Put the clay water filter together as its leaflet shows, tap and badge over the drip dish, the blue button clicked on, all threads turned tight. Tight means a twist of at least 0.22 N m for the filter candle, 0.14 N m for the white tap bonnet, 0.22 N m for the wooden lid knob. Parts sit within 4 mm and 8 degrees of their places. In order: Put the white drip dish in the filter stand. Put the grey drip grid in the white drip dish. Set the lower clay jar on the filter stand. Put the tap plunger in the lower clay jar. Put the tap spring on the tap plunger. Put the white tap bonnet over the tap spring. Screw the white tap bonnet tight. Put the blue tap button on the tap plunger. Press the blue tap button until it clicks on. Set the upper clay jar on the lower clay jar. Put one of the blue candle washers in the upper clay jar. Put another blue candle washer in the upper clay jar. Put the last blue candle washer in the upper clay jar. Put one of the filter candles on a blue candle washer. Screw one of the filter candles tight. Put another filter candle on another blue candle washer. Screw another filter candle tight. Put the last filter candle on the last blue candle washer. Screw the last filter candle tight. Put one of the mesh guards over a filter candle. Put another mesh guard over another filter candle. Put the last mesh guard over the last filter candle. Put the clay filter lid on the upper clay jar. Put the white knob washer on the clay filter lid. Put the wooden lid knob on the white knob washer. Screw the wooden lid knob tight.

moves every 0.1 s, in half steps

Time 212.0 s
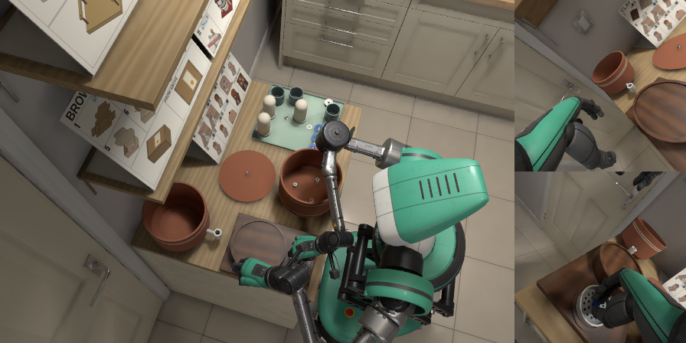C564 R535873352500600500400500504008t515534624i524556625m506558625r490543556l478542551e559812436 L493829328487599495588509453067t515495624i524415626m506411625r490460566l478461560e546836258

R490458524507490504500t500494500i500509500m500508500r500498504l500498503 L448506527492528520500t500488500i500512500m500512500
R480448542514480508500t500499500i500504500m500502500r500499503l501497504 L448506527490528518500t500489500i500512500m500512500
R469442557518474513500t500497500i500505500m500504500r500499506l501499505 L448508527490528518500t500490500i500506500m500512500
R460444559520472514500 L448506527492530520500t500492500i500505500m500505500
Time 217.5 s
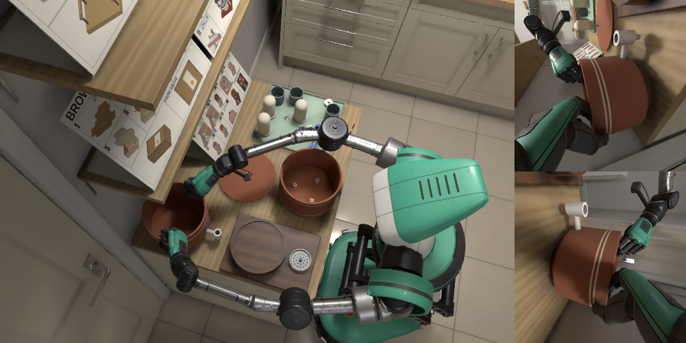C564 R438851411423557528466500406004t515539624i524558625m507558625r490541564l479539559e562823446 L420851363423558528466500406009t515464624i524440625m506439625r490460566l479461560e525838306

Rl501500497 Lt500495500
Rt503522491r500500497
Rt503523490r500500497l501500498 Lt500495500
Rm500487494l500500498 Lt501490496i499506498m500506498r500500499l500500499
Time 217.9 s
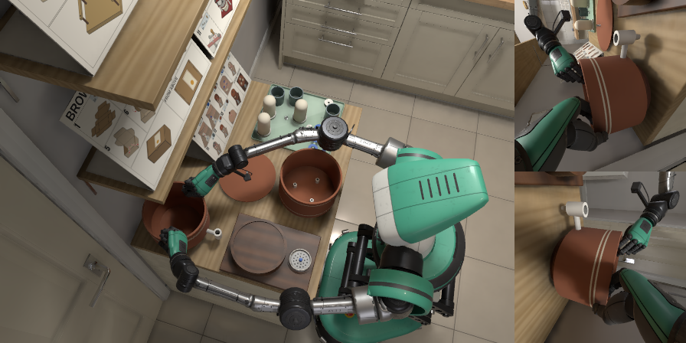C564 R438851411423557528466500406003t515539624i523557625m506557625r490541561l479539556e562823446 L420851362423558528466500406007t515460625i524439626m506438626r490460566l479461560e525838306

Rt503524489i498489495r500500497l500500498 Lt503479490i498513496m499512495r500500497l500500497
Rt503525489i498488495l500500498 Lt504471484i497517493m499516492
Rt503525488r500501497l500501498 Lr500500497l501500497
Rt503526488m498486494l500501498 Lt504471485i497516494r500500497l501499498
Rl500501498 Lr500500497l501499498
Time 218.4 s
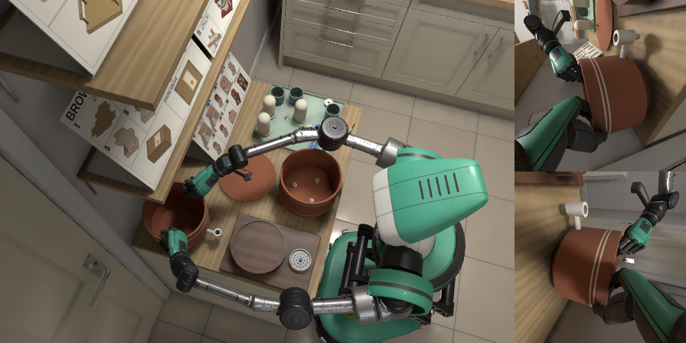C564 R438851412423557528466500406003t515539624i523557625m507557625r491541557l479540553e562823446 L420851363423558528466500406003t515458624i524441625m506441625r490460562l479460556e525838306

Rt503527487i498487495m498486493r499501499 Lr500500497l500500498
Rt504529486m499485492r499501499l500501499
Rt504530485i498486494m500484492 Lr500499497l500500498
Rr500501499
